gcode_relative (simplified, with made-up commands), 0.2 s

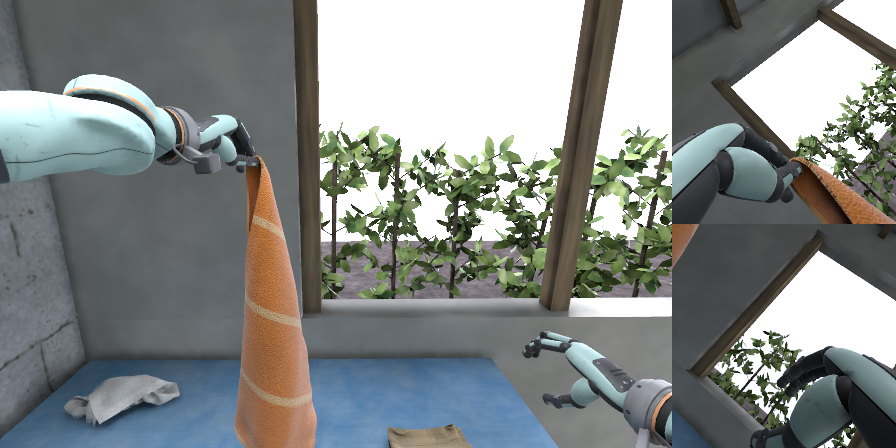R 537 -234 1225, 63 35 -70, 68 19 71, 47, tips 13 9 105, 18 69 105, 3 69 105. L 577 205 1521, 73 -17 -66, -65 15 -75, 0, tips 24 -46 99, 17 -47 105, 4 -32 98. Base. Head 7 12. Camera 100 10 1545, 97 12 -23, 12 -99 0

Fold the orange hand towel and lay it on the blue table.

T1 G91 G1 X0.1 Y-0.4 Z1.0 A0.0 B0.5 C0.0 S47.0
T2 G91 G1 X0.6 Y0.6 Z1.7 A0.0 B0.5 C0.0 S0.0
